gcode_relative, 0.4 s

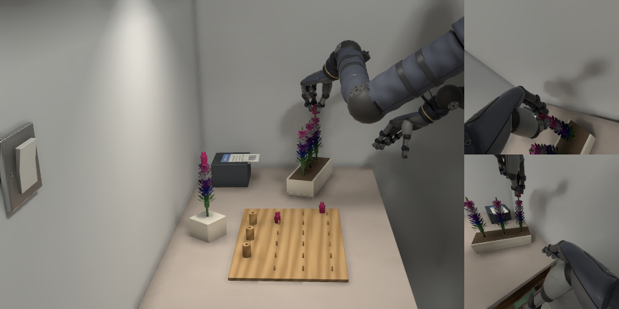R 335 -147 104, 34 37 -86, 78 -63 3, 96, tips 15 -12 123, 21 106 124, 4 106 125, -13 107 122, -28 104 102. L 558 -142 222, 14 -7 -99, -87 47 -16, 6, tips 15 -36 125, 24 -57 125, 6 -58 125, -10 -43 56, -22 -42 51. Camera 115 1602 652, 36 -88 -30, -93 -37 -5

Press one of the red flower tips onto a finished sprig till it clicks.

T2 G91 G1 X-0.4 Y0.2 Z-5.7 A0.0 B0.0 C0.0 S0.0
T2 M100 (thumb) 1.7 -4.8 -2.7
T2 M100 (index) 0.0 1.9 -1.4
T2 M100 (middle) 0.0 1.8 -1.1
